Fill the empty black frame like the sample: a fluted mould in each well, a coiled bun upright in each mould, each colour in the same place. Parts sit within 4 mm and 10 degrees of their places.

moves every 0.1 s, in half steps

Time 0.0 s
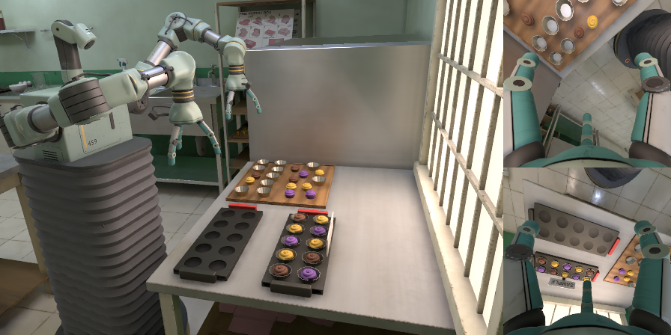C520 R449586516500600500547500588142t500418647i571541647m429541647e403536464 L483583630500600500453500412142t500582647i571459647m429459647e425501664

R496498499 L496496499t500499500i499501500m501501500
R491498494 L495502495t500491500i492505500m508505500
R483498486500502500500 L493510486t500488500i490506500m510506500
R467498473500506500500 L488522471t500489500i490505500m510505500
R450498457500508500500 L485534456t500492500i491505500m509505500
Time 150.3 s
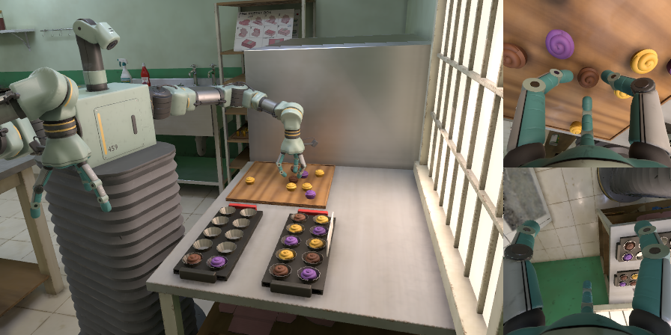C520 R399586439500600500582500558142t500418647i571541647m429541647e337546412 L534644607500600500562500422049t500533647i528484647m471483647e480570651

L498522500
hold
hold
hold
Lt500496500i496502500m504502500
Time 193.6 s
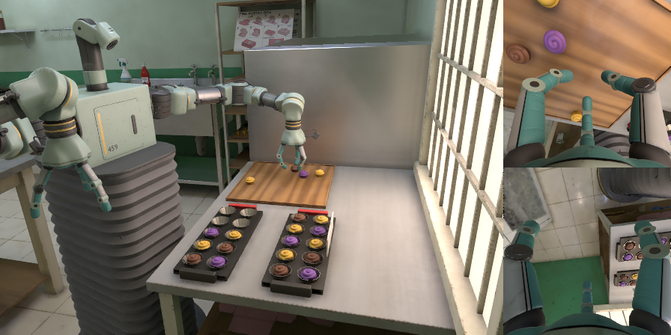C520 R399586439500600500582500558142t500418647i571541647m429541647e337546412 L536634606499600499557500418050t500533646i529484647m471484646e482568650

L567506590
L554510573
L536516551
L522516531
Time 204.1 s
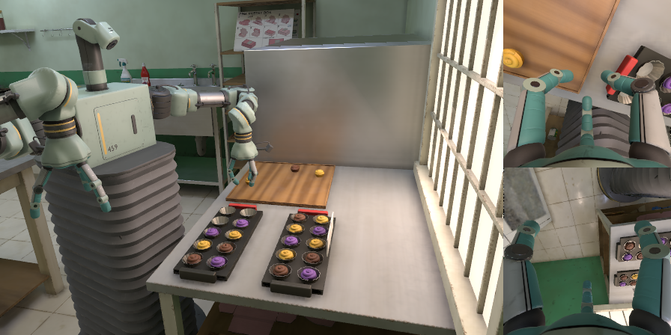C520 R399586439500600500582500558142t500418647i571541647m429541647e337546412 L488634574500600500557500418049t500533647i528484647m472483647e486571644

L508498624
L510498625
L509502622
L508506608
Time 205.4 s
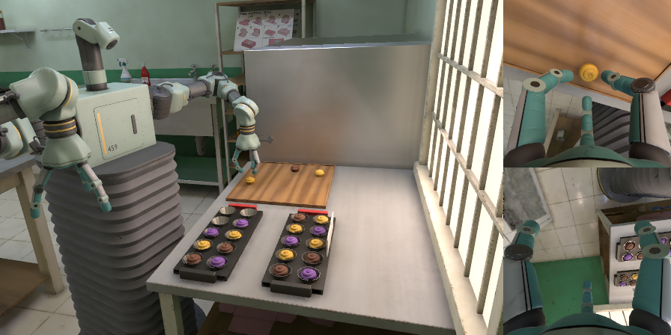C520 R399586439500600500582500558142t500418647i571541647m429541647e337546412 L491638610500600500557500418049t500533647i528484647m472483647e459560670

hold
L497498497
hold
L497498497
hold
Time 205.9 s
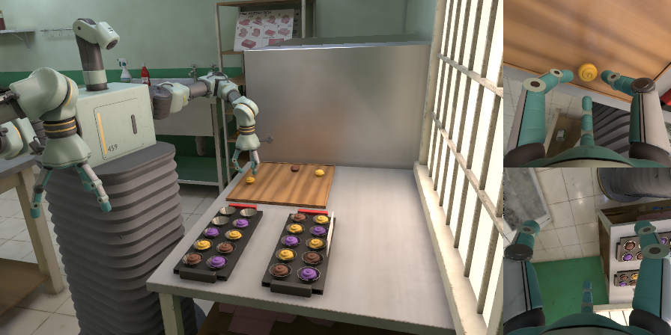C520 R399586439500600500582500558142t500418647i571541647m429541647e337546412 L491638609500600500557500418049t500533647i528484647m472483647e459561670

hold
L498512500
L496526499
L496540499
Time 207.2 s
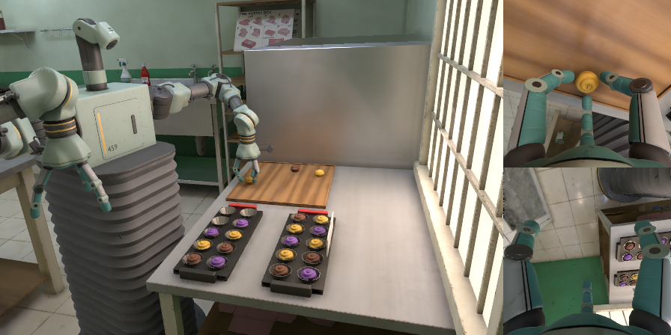C520 R399586439500600500582500558142t500418647i571541647m429541647e337546412 L491647609500600500557500418041t500528647i525486647m475485647e462562668

Lt500498500i497501500m502501500
Lt500499500i498501500m501501500
Lt500494499i494504498m506503498
Li493504497m507504498
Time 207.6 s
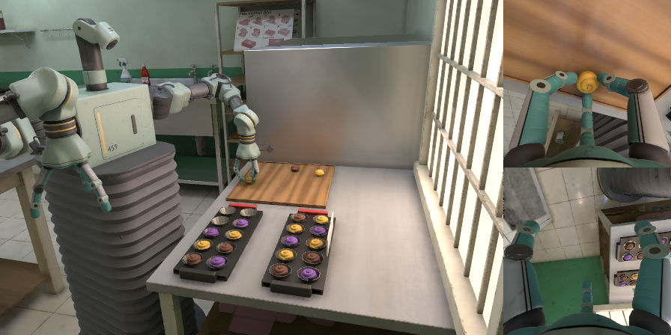C520 R399586439500600500582500558142t500418647i571541647m429541647e337546412 L491647609500600500557500418034t500525647i521487647m478487646e462562668

Lt500495498
hold
Li495503498
hold
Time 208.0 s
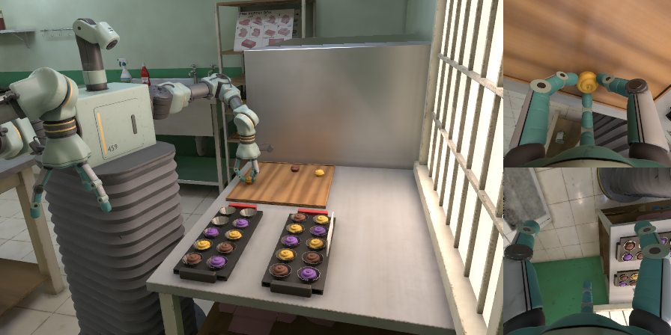C520 R399586439500600500582500558142t500418647i571541647m429541647e337546412 L491647609500600500557500418032t500524646i520488646m479488646e462562668

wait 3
L498496502
hold
hold
L498486502
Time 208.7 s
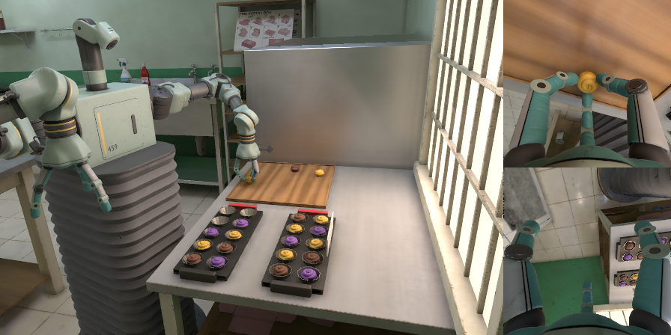C520 R399586439500600500582500558142t500418647i571541647m429541647e337546412 L491647609500600500557500418031t500524646i520488646m479488646e462562668

L498470500
L497448493
L494434480
L487438448
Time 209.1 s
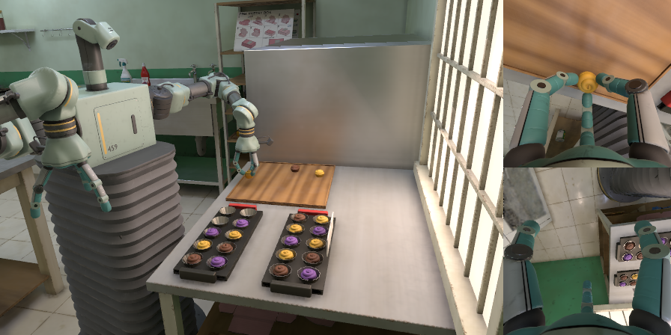C520 R399586439500600500582500558142t500418647i571541647m429541647e337546412 L490638607500600500557500418031t500524646i520488646m479488646e461561669

L482454414
L477474389
L474488380
L471496379e599538402
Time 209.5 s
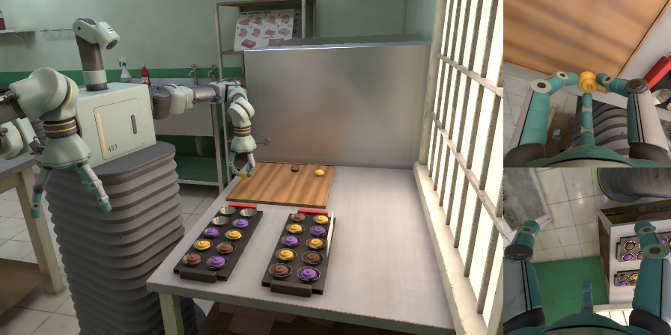C520 R399586439500600500582500558142t500418647i571541647m429541647e337546412 L487634588500600500557500418031t500524646i520488646m479488646e473567659

L469498379e595538391
L466498380
L464496380
L464498382
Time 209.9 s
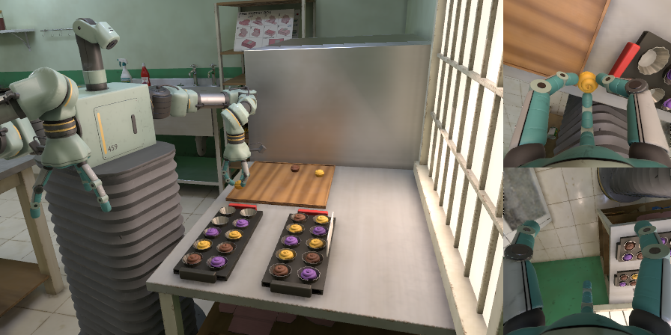C520 R399586439500600500582500558142t500418647i571541647m429541647e337546412 L481634566500600500557500418031t500524646i520488646m479488646e489573639

L462498383
L462498383
L457498385
L457498385
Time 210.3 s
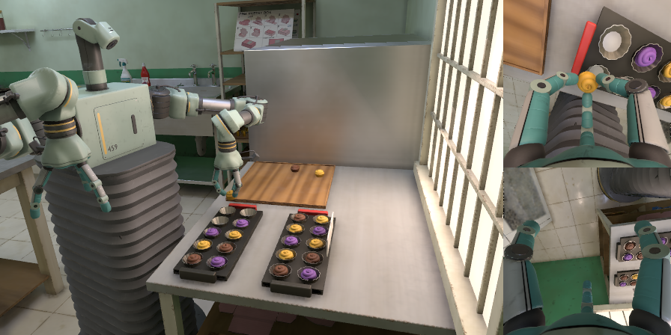C520 R399586439500600500582500558142t500418647i571541647m429541647e337546412 L474634545500600500557500418031t500524646i520488646m479488646e499579613

L456502388
L460506401
L466512419
L477514446
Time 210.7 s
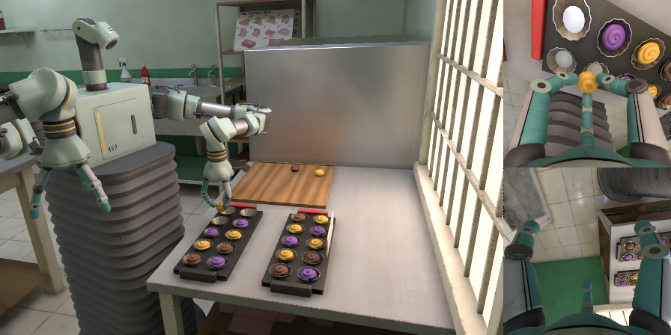C520 R399586439500600500582500558142t500418647i571541647m429541647e337546412 L467635528500600501557500418031t500524646i520488646m479488646e501582590

L486516468
L492510488498500502500
hold
hold
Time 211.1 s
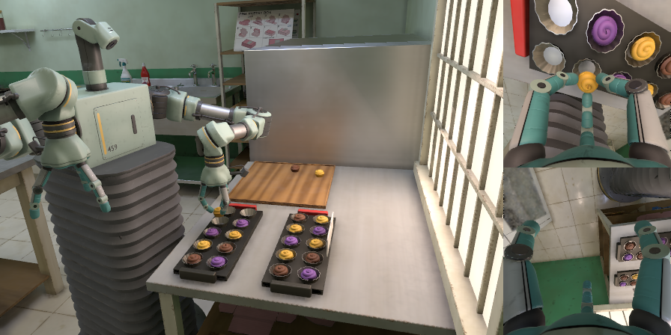C520 R399586439500600500582500558142t500418647i571541647m429541647e337546412 L466637525500600500557500418031t500524646i520488646m479488646e500584586

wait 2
L500498502
hold
L501498504
hold
L501498504
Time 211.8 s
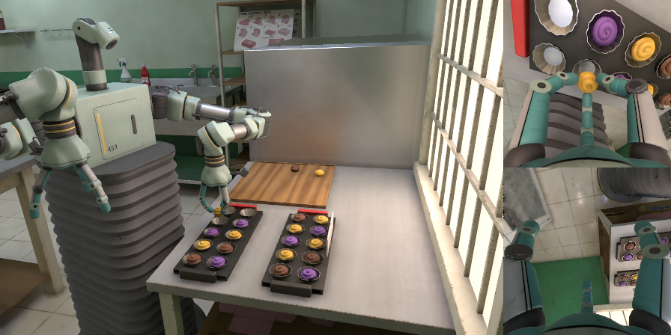C520 R399586439500600500582500558142t500418647i571541647m429541647e337546412 L466637525500600500557500418031t500524646i520488646m479488646e500584586

hold
hold
L500520502
L502538502500500498500
L502544502
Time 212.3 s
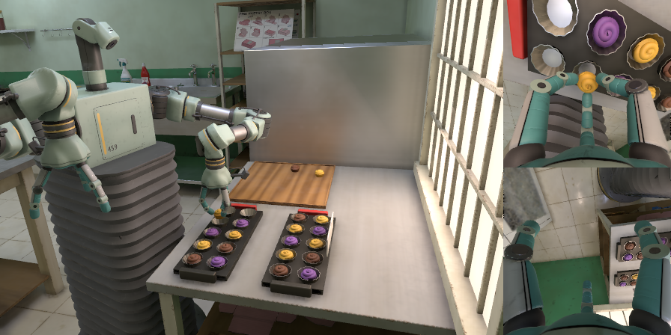C520 R399586439500600500582500558142t500418647i571541647m429541647e337546412 L466641525500600500557500418031t500524646i520488646m479488646e500586587

L500530502t500497499i497502499m504502498
L500514502500500500500t500499500i499501500m501501500
Lt500501500i501500500m499500500
Lt500502500i502499500m498499500
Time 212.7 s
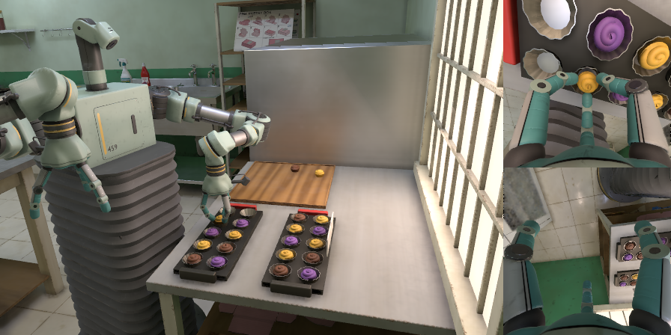C520 R399586439500600500582500558142t500418647i571541647m429541647e337546412 L467645525500600500557500418032t500524646i521488646m479488646e499588587

Lt500503500i503498500m497498500
Lt500503500i503498500m497498500
Lt500503500i503498500m497498500
hold
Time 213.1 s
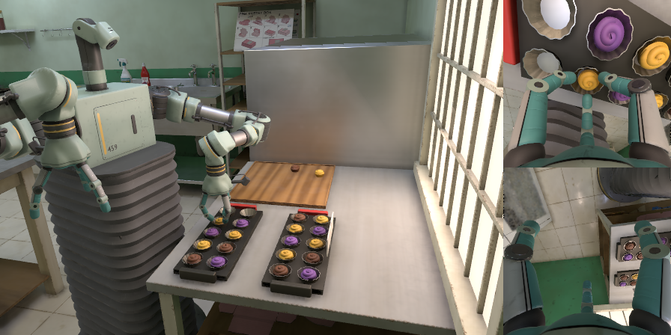C520 R399586439500600500582500558142t500418647i571541647m429541647e337546412 L467645525500600500557500418041t500528646i525486646m475486646e499588587

Lt500502500
hold
Li501500500
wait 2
L498486502
L501470504t500503500i503498500m497498500
L511450515
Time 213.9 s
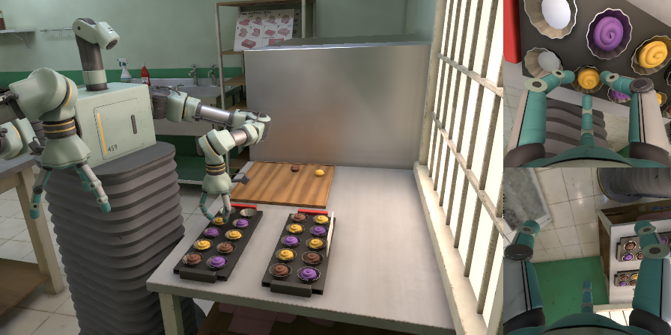C520 R399586439500600500582500558142t500418647i571541647m429541647e337546412 L467643525500600500557500418044t500531646i526485646m474485646e499587586

L528440531
L553450556
L575466577
L591484593
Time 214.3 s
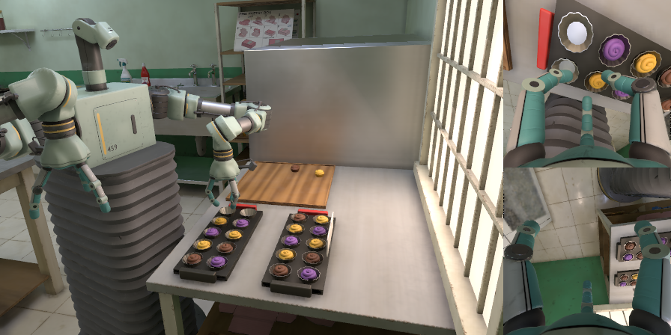C520 R399586439500600500582500558142t500418647i571541647m429541647e337546412 L475634533500600500557500418050t500533646i529484647m472484646e501580598

L596492598
L596498598
L596498596
L596498596
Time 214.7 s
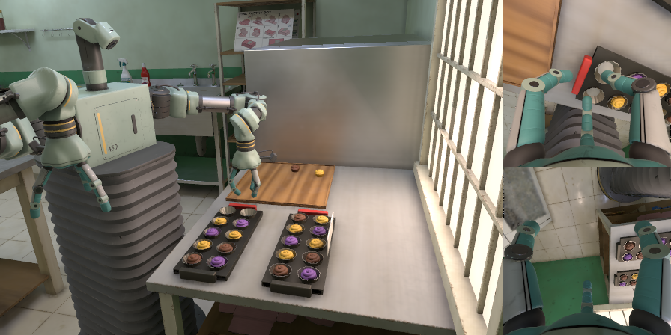C520 R399586439500600500582500558142t500418647i571541647m429541647e337546412 L492634550500600500557500418050t500533646i529484647m472484646e497575620

L596498596
L596498596
L596498596
L596498596
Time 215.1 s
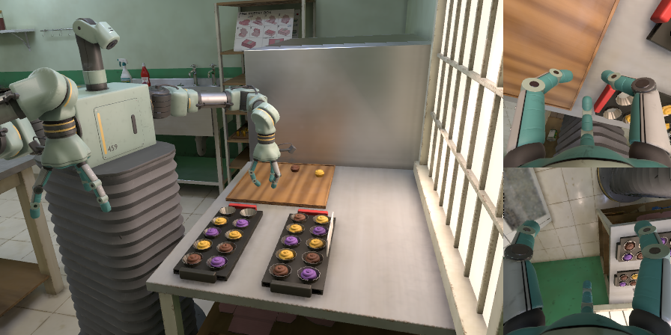C520 R399586439500600500582500558142t500418647i571541647m429541647e337546412 L509634567500600500557500418050t500533646i529484647m472484646e491571635

L596498596
L594498596
L594496596
L594496596
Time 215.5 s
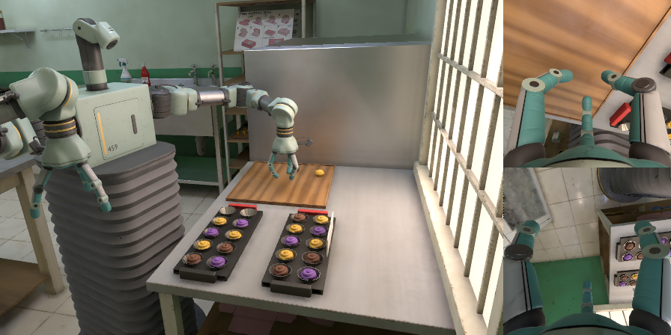C520 R399586439500600500582500558142t500418647i571541647m429541647e337546412 L527634584500600500557500418050t500533646i529484647m472484646e487569642

L594496596
L594498596
L594498594
L594498594
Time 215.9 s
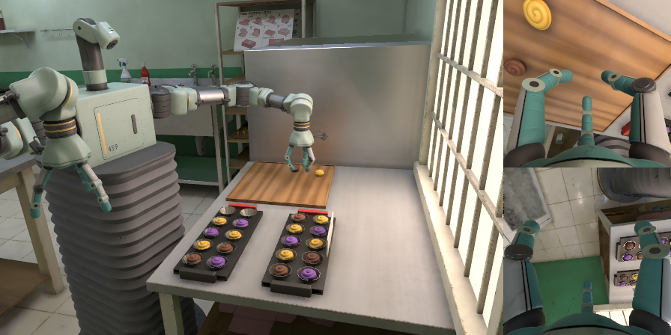C520 R399586439500600500582500558142t500418647i571541647m429541647e337546412 L544634601500600500557500418050t500533646i529484647m472484646e487568642

L593500593
L582504583
L567510568
L545514546
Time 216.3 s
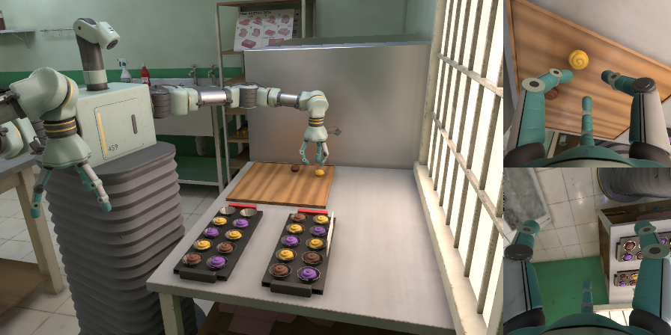C520 R399586439500600500582500558142t500418647i571541647m429541647e337546412 L560635616499600500557500418050t500533646i529484647m472484646e492569635

L527516528
L512510513
hold
hold
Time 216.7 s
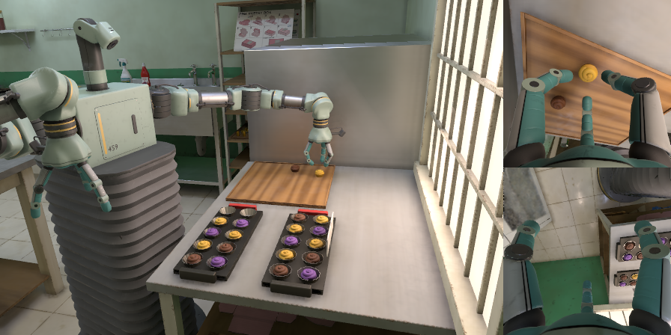C520 R399586439500600500582500558142t500418647i571541647m429541647e337546412 L564638620500600500557500418050t500533646i529484647m472484646e494570630

L496496499500500500500
hold
hold
L496512499
L494526499
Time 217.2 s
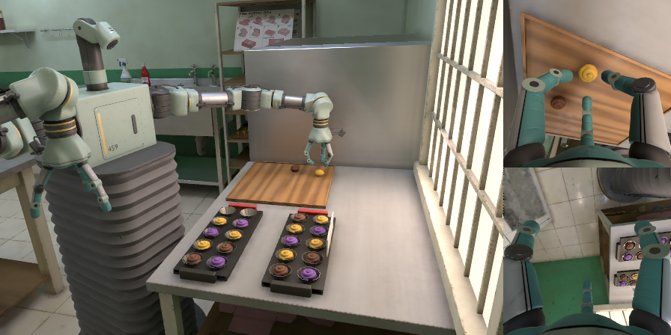C520 R399586439500600500582500558142t500418647i571541647m429541647e337546412 L564638620500600500557500418050t500533646i529484647m472484646e494570630

L492540498
L494540499
L496532501
L498520502
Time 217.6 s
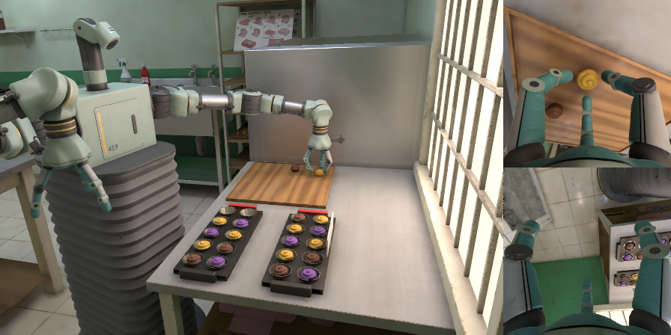C520 R399586439500600500582500558142t500418647i571541647m429541647e337546412 L563646620500600500557500418050t500533646i529484647m472484646e494574629

hold
hold
hold
Lt500497500i496502500m503502500
Lt500489500i490506500m510506500
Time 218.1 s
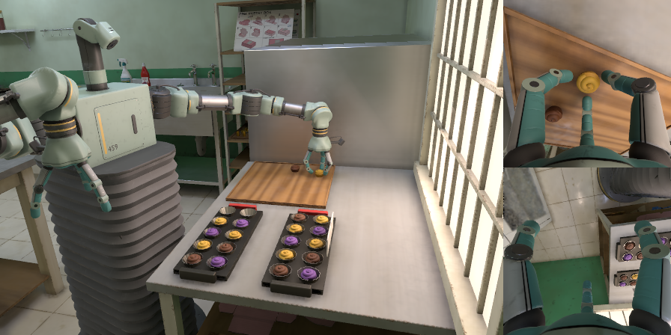C520 R399586439500600500582500558142t500418647i571541647m429541647e337546412 L563647620500600500557500418048t500532646i528484647m472484646e494575629

Lt500498499i496502499m504502499
Lt500499500i498501500m502501500
Lt500496500i496502500m504502500
Lt500497501i497502501m503502501
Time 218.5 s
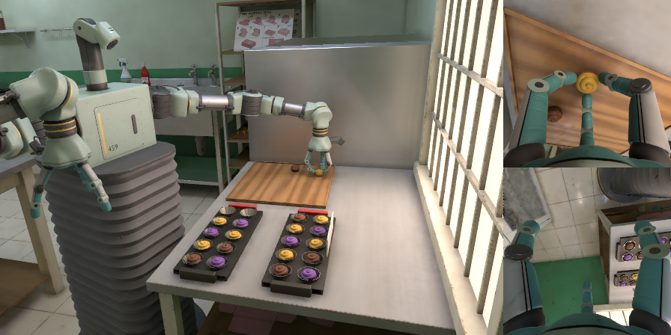C520 R399586439500600500582500558142t500418647i571541647m429541647e337546412 L563647620500600500557500418037t500527646i523487646m477487646e494575629

Lt500496500i496502500m504502500
L496498499t500499499i497502498m503502498
Lt500496498i494503497m505503497
hold
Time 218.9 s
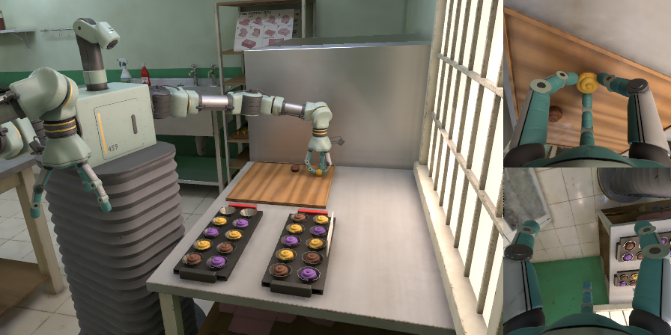C520 R399586439500600500582500558142t500418647i571541647m429541647e337546412 L563647620500600500557500418032t500525646i521488646m479488646e494575629

Li495502498
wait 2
Li496503498
hold
L494494499
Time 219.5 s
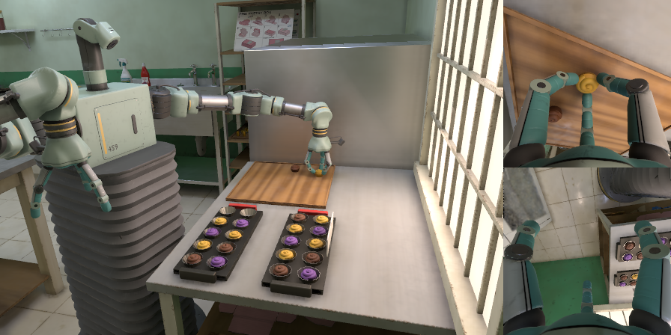C520 R399586439500600500582500558142t500418647i571541647m429541647e337546412 L563647620500600500557500418032t500525646i521488646m479488646e494575629

Lt500498499i497502499m503502499
Li498501499
L496496499
Lm503501499
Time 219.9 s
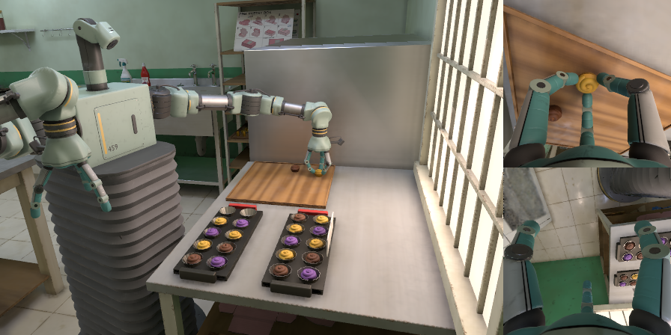C520 R399586439500600500582500558142t500418647i571541647m429541647e337546412 L563647620500600500557500418032t500525646i521488646m479488646e494575629

hold
L496494499
L496484499
L496468499
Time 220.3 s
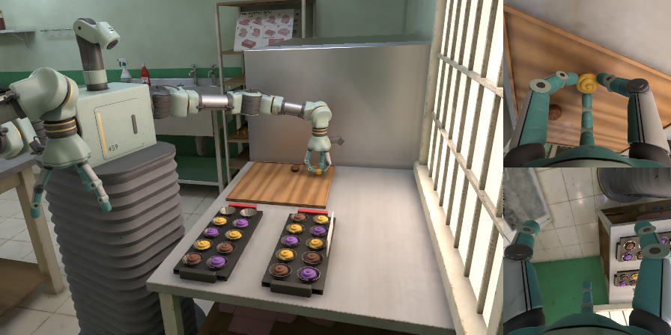C520 R399586439500600500582500558142t500418647i571541647m429541647e337546412 L563646620500600500557500418032t500525646i521488646m480488646e494574630

L490444492
L480430479500504500500
L453436451500506500500
L428456425500510500500
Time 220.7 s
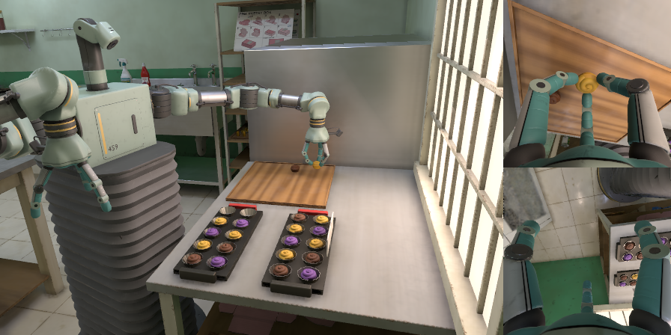C520 R399586439500600500582500558142t500418647i571541647m429541647e337546412 L558635614500600500555500416032t500525646i521488646m480488646e492569635

L410478405500510500500
L405488398500512500500i497502499m502502499
L404496396500510502500i496502499m503503499
L406498396500512502500t500497500
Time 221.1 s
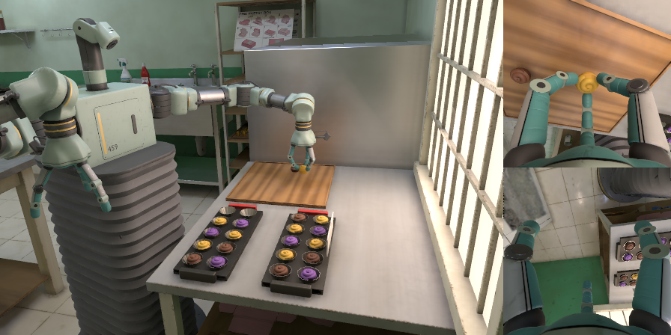C520 R399586439500600500582500558142t500418647i571541647m429541647e337546412 L542634597500600501549500413032t500525646i521488646m479489646e488568642

L406498396500510502500t500497499
L406498396498512500500m504502499
L405496398498510500500
L405496398498512502500
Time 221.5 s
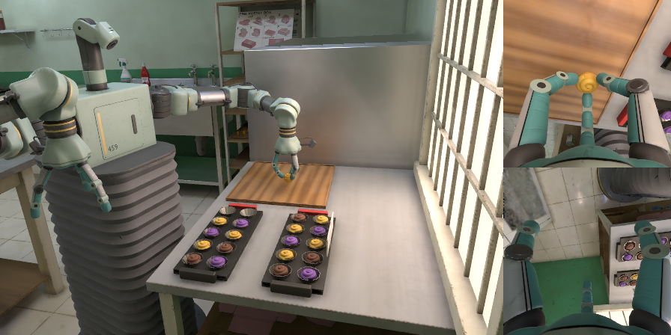C520 R399586439500600500582500558142t500418647i571541647m429541647e337546412 L525634578501600500543500410032t500525646i521488646m479489646e489569640

L405496398500510502500
L408498396500512502500
L407498398500510500500
L407498398500512500500
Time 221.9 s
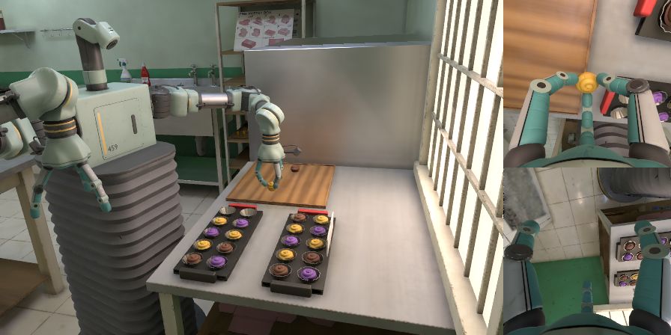C520 R399586439500600500582500558142t500418647i571541647m429541647e337546412 L509634560500600500537500407032t500525646i521488646m480489646e494572630

L405498398500510500500
L407500400500510502500
L418506413500510502500
L432512428
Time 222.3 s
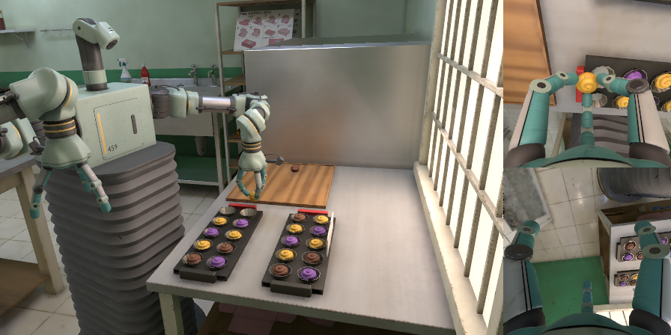C520 R399586439500600500582500558142t500418647i571541647m429541647e337546412 L493634542500600500531500405032t500525646i521488646m480489646e499575614

L453516451500506500500
L469516471498504500500
L486510487
L495504497i497503498m504502498
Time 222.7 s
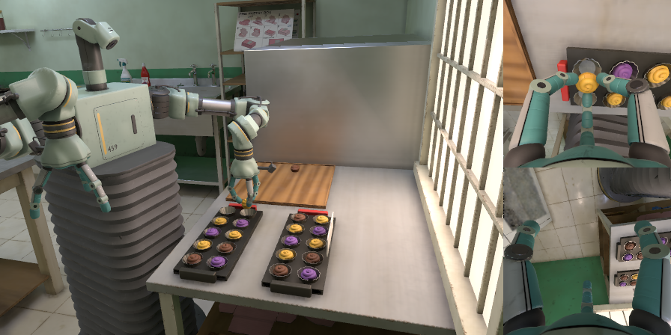C520 R399586439500600500582500558142t500418647i571541647m429541647e337546412 L488637537500600500529500404032t500525646i521488646m480489646e500578606

hold
hold
hold
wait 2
L499498504
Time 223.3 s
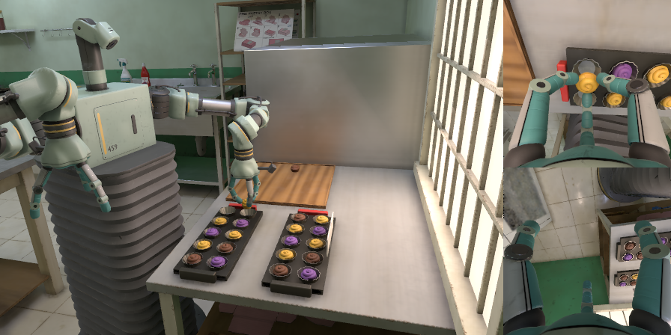C520 R399586439500600500582500558142t500418647i571541647m429541647e337546412 L488637537500600500529500404031t500525646i521489646m480489646e500578606

L501500504
hold
hold
hold
L500518502
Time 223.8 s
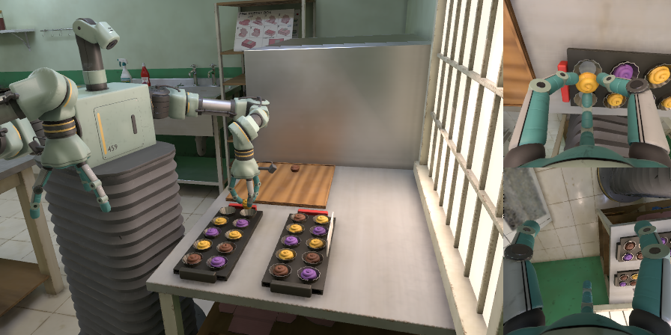C520 R399586439500600500582500558142t500418647i571541647m429541647e337546412 L489638537500600500529500404031t500525646i521489646m480489646e500578606

L500536502
L498542502
L500530502i497501499m502502499
Lt500499500i499500500m501501500
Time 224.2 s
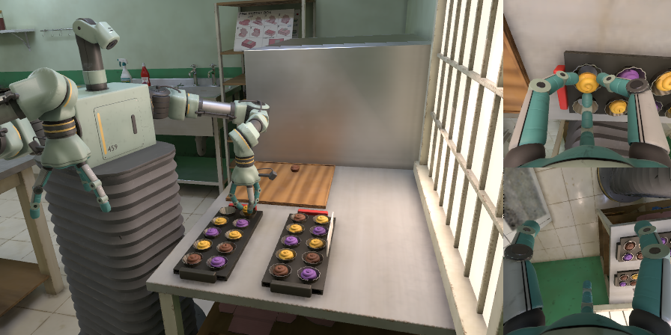C520 R399586439500600500582500558142t500418647i571541647m429541647e337546412 L489644537500600500529500404031t500525646i521489646m480489646e500582606

L500504502t500501500i501500500m499500500
Lt500502500i502499500m498499500
Lt500503500i503499500m497498500
hold
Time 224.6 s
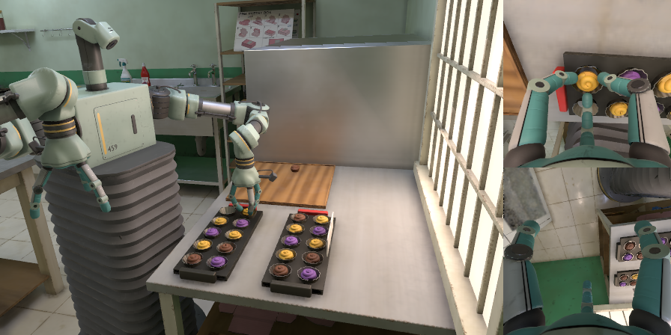C520 R399586439500600500582500558142t500418647i571541647m429541647e337546412 L489645537500600500529500404036t500527646i523488646m478488646e499582607

Lt500502500i502498500m497498500
Li502498500
Lt500501500m498499500
Li501499501
hold
Lt500501501
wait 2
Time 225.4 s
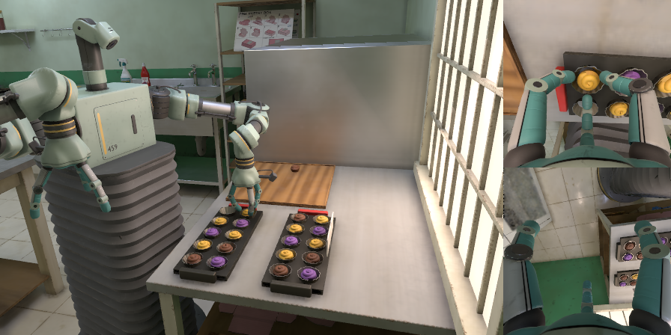C520 R399586439500600500582500558142t500418647i571541647m429541647e337546412 L489645537500600500529500404043t500530647i526486647m475486646e499582607

L498484502
L499468504t500503500i503498500m497498501
L506450518
L516442538
